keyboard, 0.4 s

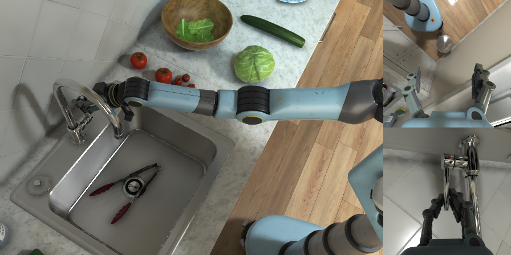R -278 867 586, -81 55 19, -24 -2 -97, 10. L 469 737 -143, 0 100 0, 27 0 -96, 104. Camera 1915, 7 86 51, 100 -8 0

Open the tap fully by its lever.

R> d13 f1 s7 i3 j2 x3
